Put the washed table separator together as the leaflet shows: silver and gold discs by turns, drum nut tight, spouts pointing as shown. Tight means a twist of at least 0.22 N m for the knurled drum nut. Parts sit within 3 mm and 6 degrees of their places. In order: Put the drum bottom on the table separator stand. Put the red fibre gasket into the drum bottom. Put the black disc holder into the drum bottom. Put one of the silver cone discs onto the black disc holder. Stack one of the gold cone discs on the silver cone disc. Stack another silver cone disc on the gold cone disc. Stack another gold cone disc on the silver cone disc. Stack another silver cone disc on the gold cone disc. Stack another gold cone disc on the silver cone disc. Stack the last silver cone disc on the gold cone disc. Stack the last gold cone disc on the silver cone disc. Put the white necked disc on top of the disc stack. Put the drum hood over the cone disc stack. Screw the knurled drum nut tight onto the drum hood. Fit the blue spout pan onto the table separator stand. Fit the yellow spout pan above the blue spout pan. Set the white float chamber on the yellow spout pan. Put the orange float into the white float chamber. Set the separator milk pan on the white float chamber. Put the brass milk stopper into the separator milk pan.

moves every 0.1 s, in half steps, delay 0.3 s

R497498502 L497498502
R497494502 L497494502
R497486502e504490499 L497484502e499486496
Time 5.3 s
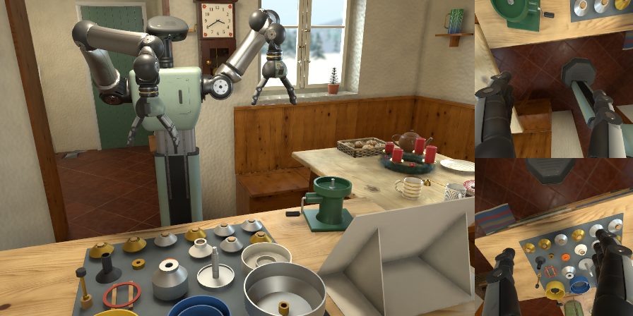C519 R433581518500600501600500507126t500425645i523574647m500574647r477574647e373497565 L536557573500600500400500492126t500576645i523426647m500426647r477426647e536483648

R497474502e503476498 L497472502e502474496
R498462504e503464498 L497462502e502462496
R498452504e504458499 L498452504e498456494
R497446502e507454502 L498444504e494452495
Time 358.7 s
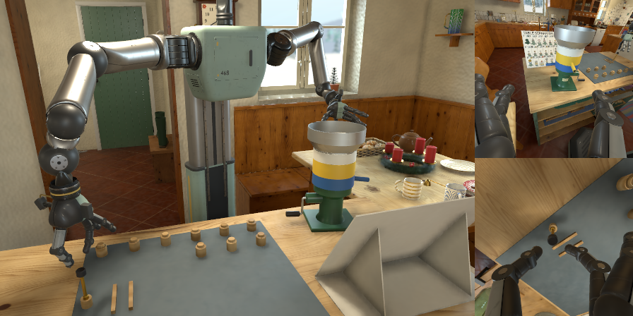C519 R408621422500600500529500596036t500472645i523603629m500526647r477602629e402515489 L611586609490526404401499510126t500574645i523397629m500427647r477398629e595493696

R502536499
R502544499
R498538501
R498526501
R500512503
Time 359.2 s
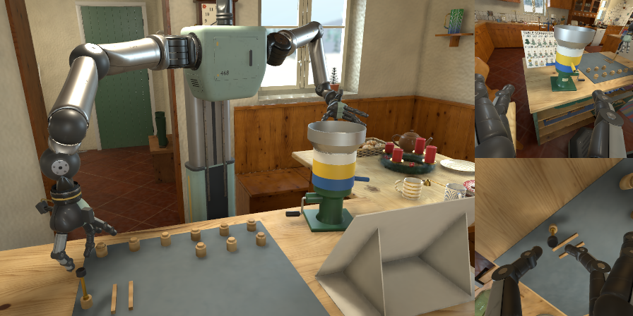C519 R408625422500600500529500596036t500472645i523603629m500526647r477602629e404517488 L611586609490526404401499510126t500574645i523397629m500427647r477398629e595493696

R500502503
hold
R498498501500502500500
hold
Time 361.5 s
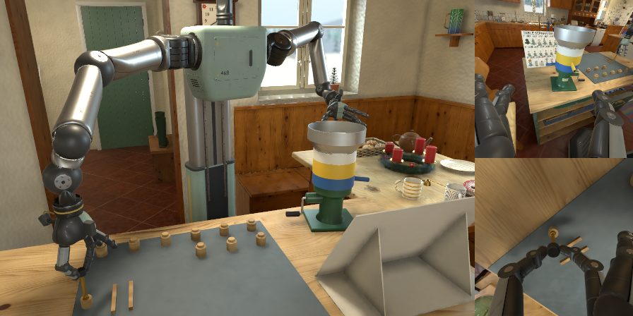C519 R408632422500600500530500596016t500481645i523597634m500515646r477597634e406521487 L611586608490526404401499510126t500574645i523397629m500427647r477398629e595493696

Ri500493504
Ri500494504r500497502
Ri500493504r500496502
hold
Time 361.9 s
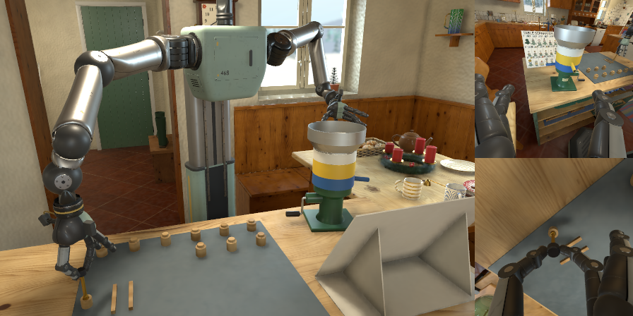C519 R408632422500600500530500596016t500481645i523590639m500515646r477590639e406521487 L611586609490526404401499510126t500574645i523397629m500427647r477398629e595493696

R497498502i500499501
Ri500499500r500497502
Ri500500499r500496502
Ri500501499
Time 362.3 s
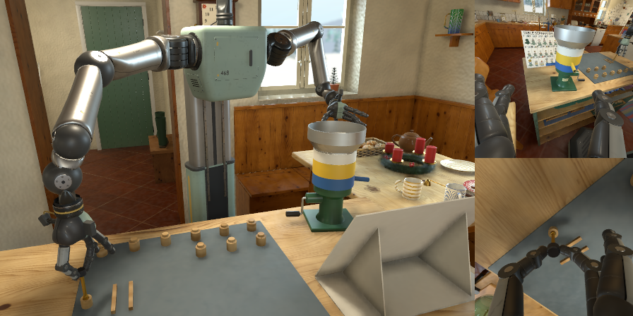C519 R408632422500600500530500596016t500481645i523581644m500515646r477585642e406521487 L611586608490526404401499510126t500574645i523397629m500427647r477398629e595493696

R500494503i500498500r500499500
R500478503i500497501r500499500
R502458503r500498501
R514442512
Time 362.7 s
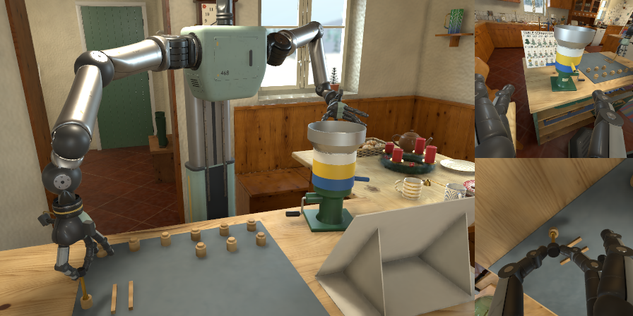C519 R407632422500600500530500596016t500481645i523581644m500515646r477581644e406521487 L611586609490526404401499510126t500574645i523397629m500427647r477398629e595493696

R530438522r500497501
R553438535
R571440543
R581444549
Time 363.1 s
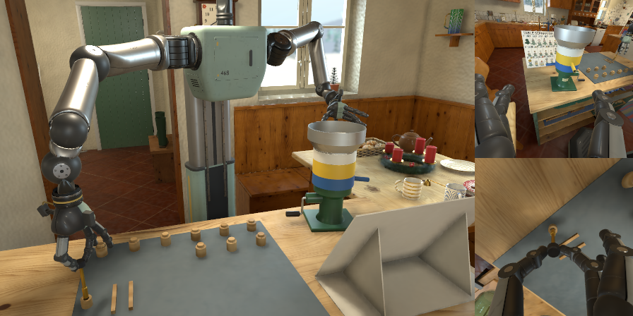C519 R409624422500600500530500595016t500481645i523578645m500515646r477580645e402517489 L611586608490526404401499510126t500574645i523397629m500427647r477398629e595493696

R582448550
R583448552e498476504
R582450550
R585452551
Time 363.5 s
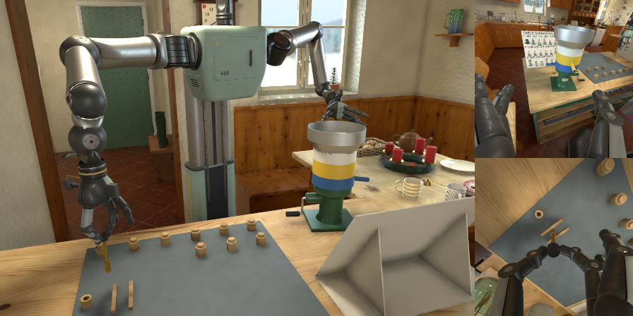C519 R423612431500600499530500595016t500481645i523578645m500515646r477577645e395511493 L611586609490526404401499510126t500574645i523397629m500427647r477398629e595493696

R580454552
R583450552e523474487
R586450552e535458483
R583450552e544456481
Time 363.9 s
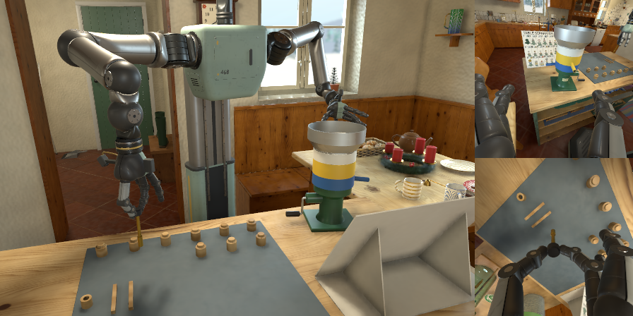C519 R441601442500600499530500595016t500481645i523578645m500515646r477577645e394507493 L611586609490526404401499510126t500574645i523397629m500427647r477398629e596493696

R582452550e545454483
R582452550e548456483
R583450552e556450484
R579452550e561446488
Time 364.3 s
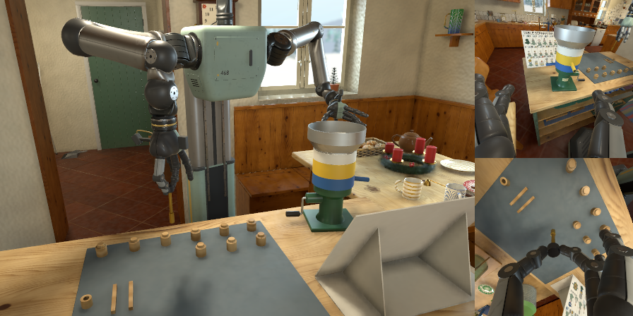C519 R460591453500600500530500595016t500481645i523578645m500515646r477577645e401499490 L611586609490526404401499510126t500574645i523397629m500427647r477398629e595493696

R582450550e565450490
R583450552e569446495
R582452550e572446498
R581452549e571454501
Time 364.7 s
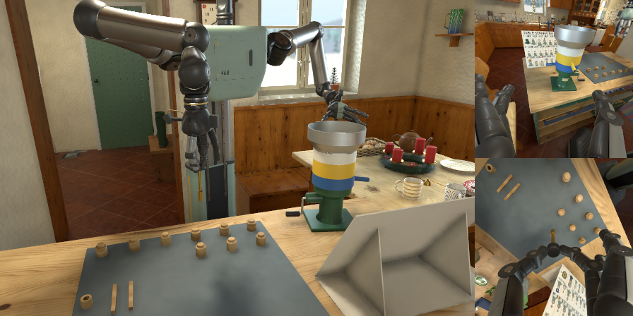C519 R478580464500600500530500595016t500481645i523578645m500515646r477577645e412488487 L611586609490526404401499510126t500574645i523397629m500427647r477398629e595493696

R583450552502498499500e579450507
R580452552e578450513
R583452552e578458513
R580454552e576466517
